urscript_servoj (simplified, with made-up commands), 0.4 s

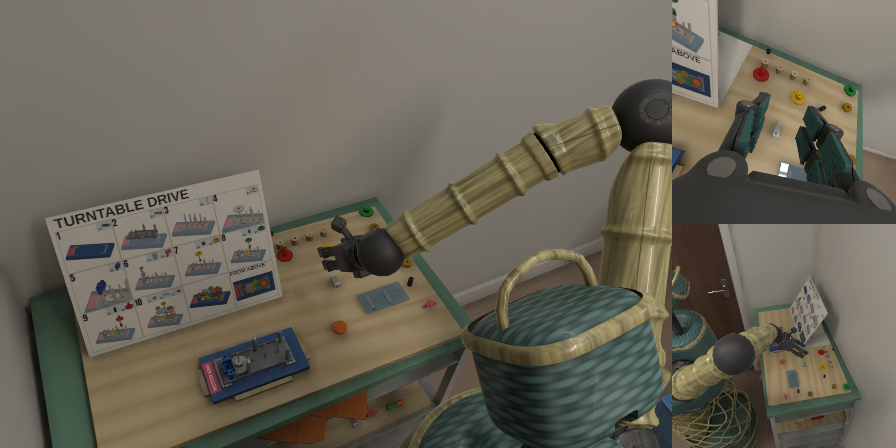R joints 142 23 48 133 -112 -55 107, 641 -16 143, 67 3 -74, 11 -99 6, 46. Torso joints 482. Camera -80 359 1059, 63 -32 -71, -37 -92 8
servoj([2.4768, 0.3972, 0.8418, 2.3176, -1.9570, -0.9594, 1.8621])
rq_move(150)
set_torso([0.482])

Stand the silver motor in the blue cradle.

servoj([2.3435, 0.4059, 0.7935, 2.3518, -2.2135, -1.0099, 2.0792])
